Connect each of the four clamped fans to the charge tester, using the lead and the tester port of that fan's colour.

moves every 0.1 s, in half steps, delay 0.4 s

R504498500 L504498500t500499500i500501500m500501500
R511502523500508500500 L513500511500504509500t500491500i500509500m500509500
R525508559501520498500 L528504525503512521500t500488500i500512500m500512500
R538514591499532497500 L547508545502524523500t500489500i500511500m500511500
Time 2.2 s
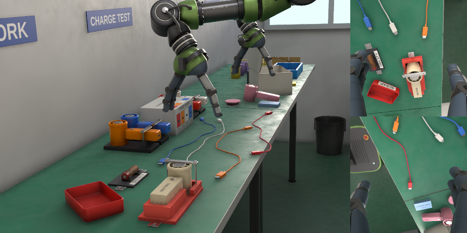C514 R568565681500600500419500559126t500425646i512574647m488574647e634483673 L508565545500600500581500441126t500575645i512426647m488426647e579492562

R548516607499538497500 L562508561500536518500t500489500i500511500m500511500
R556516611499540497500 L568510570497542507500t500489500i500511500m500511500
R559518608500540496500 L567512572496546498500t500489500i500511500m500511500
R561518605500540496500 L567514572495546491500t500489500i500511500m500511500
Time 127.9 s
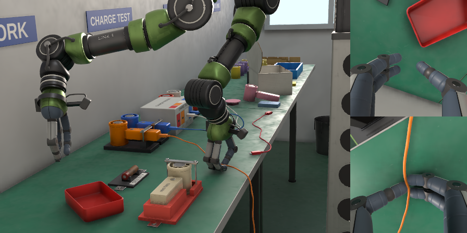C514 R527612559501600500435500424000t500491629i512505631m488507631e558499594 L427583523501600500499500400024t500521646i512480646m488479647e510502532

R502500501t500508496i500493496m500494497
Rt500507496
R502498501m500495497
hold
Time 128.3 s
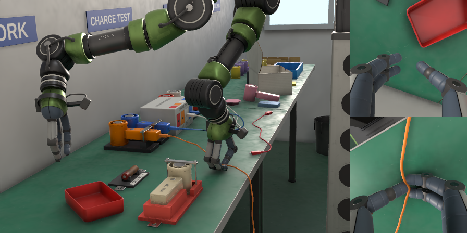C514 R527612559501600500435501424000t500492630i512504632m488505631e558499594 L428583523501600500499500400024t500521646i512480646m488479647e510502532

hold
hold
hold
hold
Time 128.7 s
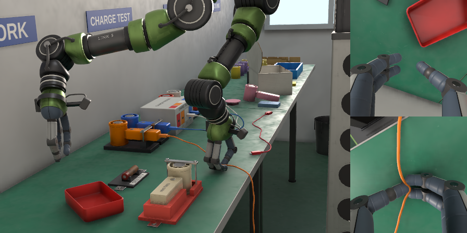C514 R527612559501600500435500424000t500493629i512504631m488504631e558499595 L427583523501600500499500400024t500521646i512480646m488479647e510502532

hold
hold
R494482508498498504500
R483466516496498505500
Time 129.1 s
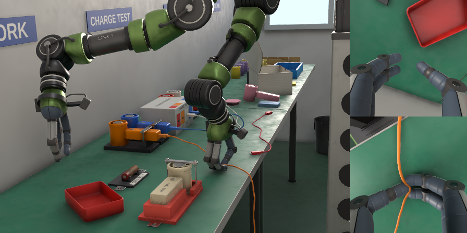C514 R527612559501600500435500424000t500493629i512504631m488504631e558499594 L427583523501600500499500400024t500521646i512480646m488479647e510502532

R474446527494498508500
R466434535492498507500
R464426538491496509500
R460424538490494511500
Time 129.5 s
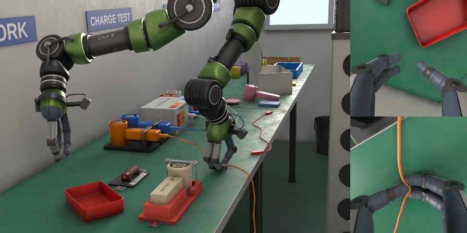C514 R527611559500600500435500424000t500493629i512504631m488504631e559499595 L427583523501600500499500400024t500521646i512480646m488479647e510502532

R460424536491492514500
R460424536489492515500
R461424539487490518500
R462426542486490520500
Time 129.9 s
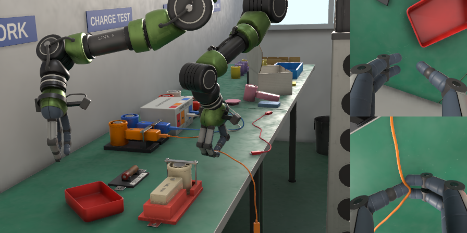C514 R521602564496600496436494423000t500493629i512504631m488504631e566506607 L428583523501600500499500400024t500521646i512480646m488479647e510502532

R466430548488488521500
R470434554490486517500
R475444566496486513500
R482456575499484511500
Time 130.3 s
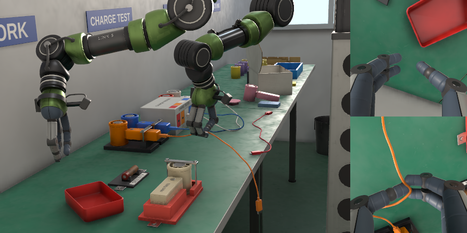C514 R514589569489599489441485421000t500494629i512503631m488503630e573509616 L427583523501600500499500400024t500521646i512480646m488479647e510502532

R491472584505484504500
R498484588509482500500
R506496589514482493500
R513508588518480491500
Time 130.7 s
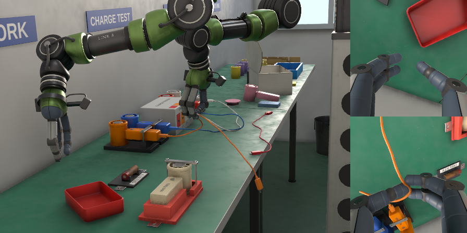C514 R508578578481596481449474418000t500494629i512503631m488503630e580511624 L428583523501600500499500400024t500521646i512480646m488479647e510502532

R518516588519482487500
R520522587518482486500
R524528585516484485500
R527532582514484489500
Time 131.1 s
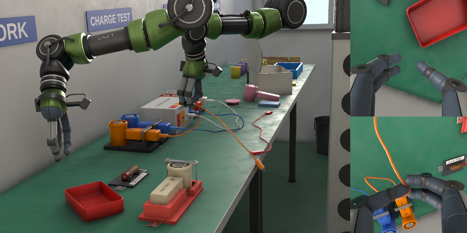C514 R507575592482597483457477413000t500494629i512503631m488503630e585512628 L427583523501600500499500400024t500521646i512480646m488479647e510502532

R529536578511486490500
R532540577511486492500
R533544574508488493500
R535548570507490495500
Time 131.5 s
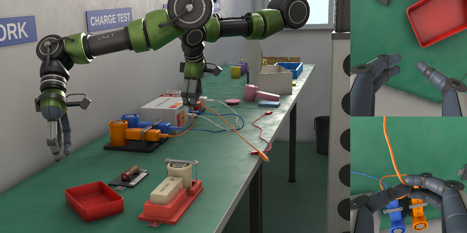C514 R510578606491599491465488407000t500494629i512503631m488503630e588512630 L427583523501600500499500400024t500521646i512480646m488479647e510502532

R536552568506492496500
R536552568504492497500
R537552566504494497500
R535548561503494499500
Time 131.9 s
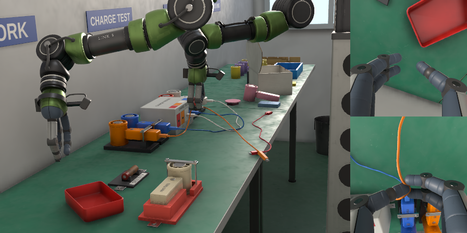C514 R515585619497600496472495404000t500494629i512503631m488503630e592512632 L427583523501600500499500400024t500521646i512480646m488479647e510502532

R530542552503496499500
R524534543
R516522527
hold
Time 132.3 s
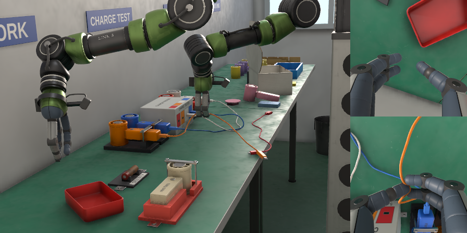C514 R520593630499600498477498403000t500494629i512503631m488503630e597511632 L428583523501600500499500400024t500521646i512480646m488479647e510502532

hold
hold
hold
hold
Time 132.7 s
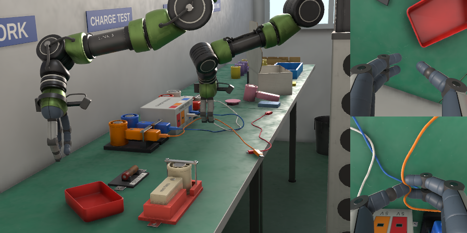C514 R524600637500600499478499402000t500494629i512503631m488503630e600511632 L428583523501600500499500400024t500521646i512480646m488479647e510502532

R502498501
Rt500505497i500495497m500496498
R497486505t500504498m500497498
R490470511500498500500t500503498i500496497
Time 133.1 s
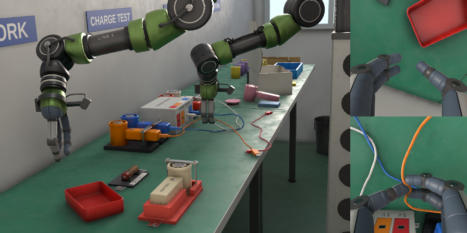C514 R525600638500600499478499402000t500494629i512503631m488503630e600511632 L427583523501600500499500400024t500521646i512480646m488479647e510502532

R485456517t500503499i500496498m500498499
R481448522500496500500i500497498
R480444524502494501500t500502499
R480442524502492501500
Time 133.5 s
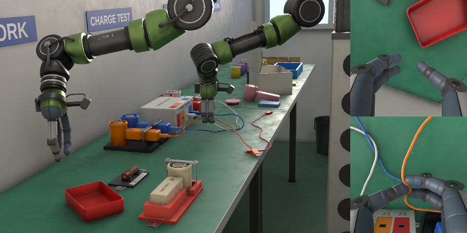C514 R524599638500600499478499402000t500494629i512503631m488504630e600511632 L427583523501600500499500400024t500521646i512480646m488479647e510502532

R482442524503492499500
R483444527501490498500m500498499
R485446531500488500500
R487448536500486500500
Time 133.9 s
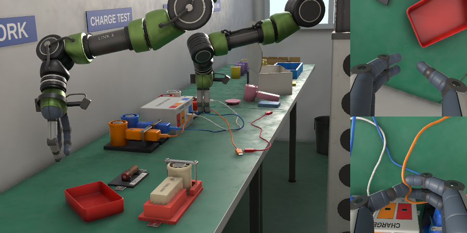C514 R521591642500600499481499402000t500494629i512503631m488504631e601511632 L427583523501600500499500400024t500521646i512480646m488479647e510502532

R495456542500486500500
R503466550502484501500
R515486552502484501500
R526504552502484501500
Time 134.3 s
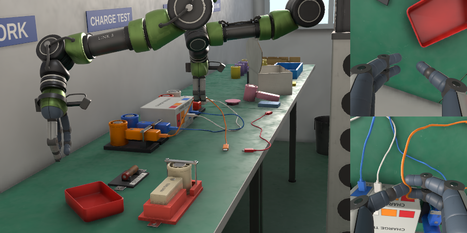C514 R518582646500600500487500401000t500494629i512503631m488504631e601511631 L427583523501600500499500400024t500521646i512480646m488479647e510502532

R532520549502486501500
R537534544500486500500
R535544534500488500500
R534548527500490500500
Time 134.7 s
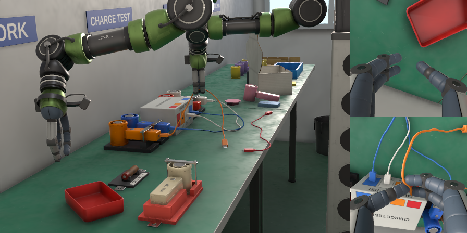C514 R518577653500600500496500400000t500494629i512503631m488508634e602511630 L427583523501600500499500400024t500521646i512480646m488479647e510502532

R533550520502492501500
R532552516502492501500
R530550512
R527544508
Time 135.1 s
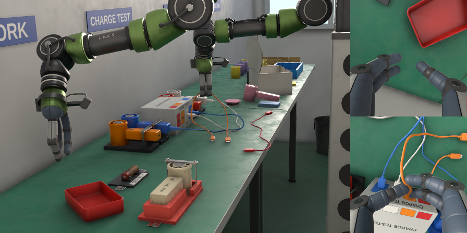C514 R523583661500600500504500400000t500494629i512503631m488504631e607510628 L428583523501600500499500400024t500521646i512480646m488479647e510502532

R520532505500498500500
hold
hold
R502500501
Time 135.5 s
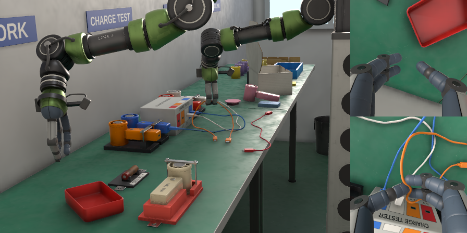C514 R528591663500600501507500400000t500494629i512503631m488504631e609510626 L427583523501600500499500400024t500521646i512480646m488479647e510502532

hold
hold
R505502498t500501500i500498499m500499499
R508504497t500495500i500505499m500505499
R511508496t500488501i500514500m500513500
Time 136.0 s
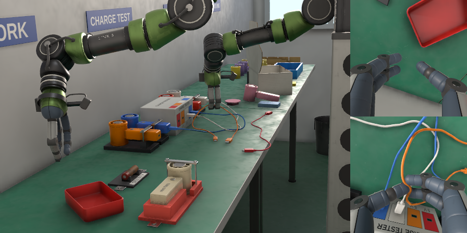C514 R530594664500600500508500400000t500494629i512503631m488504631e610509625 L427583523501600500499500400024t500521646i512480646m488479647e510502532

R511508496t500485501i500517500m500516500
R511510496i500514500m500513500
R512510497t500494500
R512510497
R512508497
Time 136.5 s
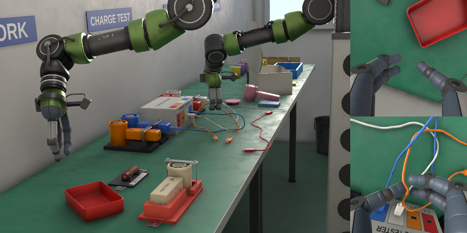C514 R531595663500600500508500400008t500486629i512511631m488512631e610509625 L428583523501600500499500400024t500521646i512480646m488479647e510502532

hold
R505502498
hold
R503500499
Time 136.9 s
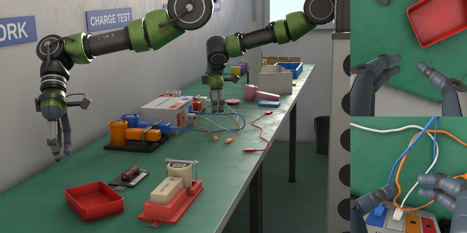C514 R532597663500600500508500400027t500478630i512521631m488521631e611509625 L428583523501600500499500400024t500521646i512480646m488479647e510502532

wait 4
R501500498
hold
hold
hold
R501500507
R500500513
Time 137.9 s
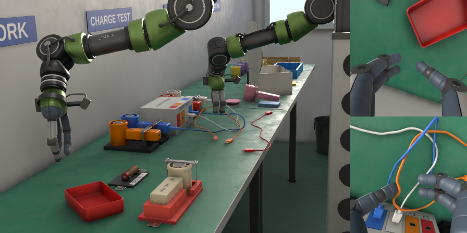C514 R533597662500600500508500400027t500477630i512522631m488522631e612509625 L428583523501600500499500400024t500521646i512480646m488479647e510502532

R501496516
R501488516
R500472509
R502456501
R502450487
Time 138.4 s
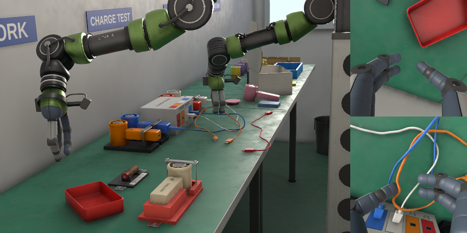C514 R533598663501600500508500400027t500477630i512522631m488522631e611509625 L428583523501600500499500400024t500521646i512480646m488479647e510502532

R500450476500498500500
R499460466500486500500
R497472461500472500500
R497484456500460500500
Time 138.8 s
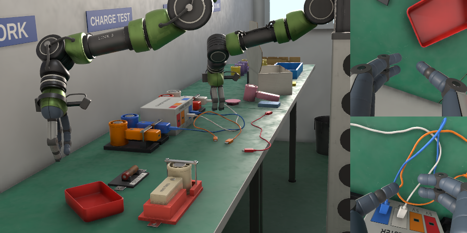C514 R532594665500600500508500400027t500477630i512522631m488522631e612509624 L427583523501600500499500400024t500521646i512480646m488479647e510502532

R496490454502454501500
R496496452502450501500
R496500452502450501500
R496504452499450502500
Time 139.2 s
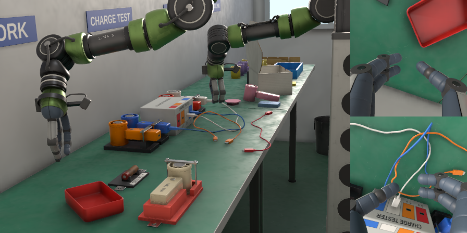C514 R532587660500600501514501401027t500477630i512522631m488522631e616508625 L428583523501600500499500400024t500521646i512480646m488479647e510502532

R498506453499450502500
R498506453499450502500
R496508452499450502500
R498510453499450502500
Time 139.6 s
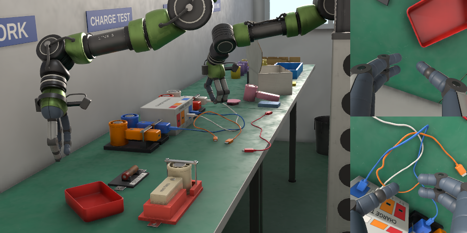C514 R531586653500600502540502408027t500477630i512522631m488522631e621506628 L428583523501600500499500400024t500521646i512480646m488479647e510502532

R497512454501450503500
R497512454501450503500
R497514456501450503500
R497518456500450500500
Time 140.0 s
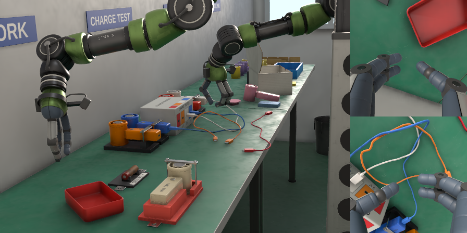C514 R530587645499600502564502423027t500477630i512522631m488522631e624505631 L428583523501600500499500400024t500521646i512480646m488479647e510502532

R498524459499450502500
R498528462499450502500
R499532466499450502500
R500536473499450502500
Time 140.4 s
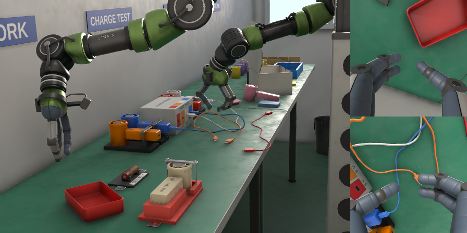C514 R529589637498600502583503445027t500477630i512522631m488522631e626504634 L428583523501600500499500400024t500521646i512480646m488479647e510502532

R500540478499450502500
R500542487499456502500
R502540492499464502500
R501530498499478502500
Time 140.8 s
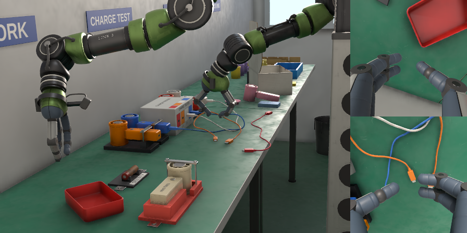C514 R529594631497600502595503470027t500477630i512522631m488522631e626504636 L428583523501600500499500400024t500521646i512480646m488479647e510502532

hold
hold
hold
hold
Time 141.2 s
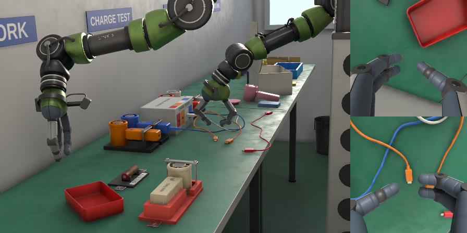C514 R528601628496600500600504495027t500477630i512522631m488522631e624505634 L428583523501600500499500400024t500521646i512480646m488479647e510502532

hold
R503512499t500502499i500499500m500499500
R503526499t500504498i500497499m500497499
R501538498500498500500t500502499i500499499m500499499
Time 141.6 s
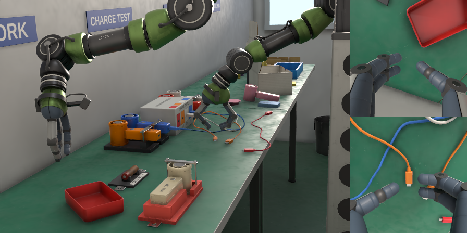C514 R528603628496600500600504500027t500477630i512522631m488522631e624505633 L428583523501600500499500400024t500521646i512480646m488479647e510502532

R501542498t500504499i500497499m500497499
R501538498t500501500i500499500m500499500
R503534499t500503499i500497500m500497500
R503522499t500498501i500500501m500500501
hold
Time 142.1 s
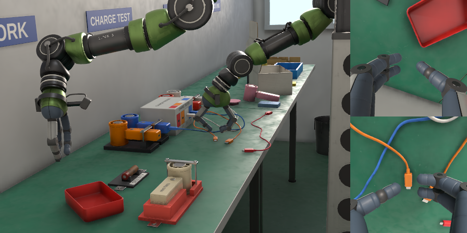C514 R529606628496600500600504500023t500480628i512520630m488520630e622506633 L428583523501600500499500400024t500521646i512480646m488479647e510502532

hold
hold
Rt500503501i500497501m500497501
R503504499t500504501i500496501m500496501
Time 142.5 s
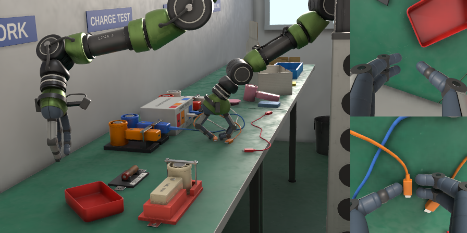C514 R528612628496600500600504501019t500482628i512518630m488518630e619507633 L427583523501600500499500400024t500521646i512480646m488479647e510502532

Ri500495500m500495500
Rt500505500i500495500m500495500
Rt500505500i500495500m500495500
Rt500500501i500500501m500495500
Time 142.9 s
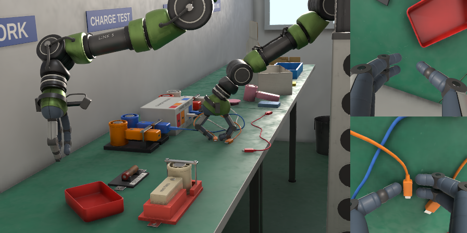C514 R528612628496600500600504501019t500482629i512517630m488517630e619507633 L428583523501600500499500400024t500521646i512480646m488479647e510502532

R506506501t500501499i500499499m500499499
R506506501t500504497i500497498m500498498
Rt500507495i500495497m500497497
Rt500507496m500496498
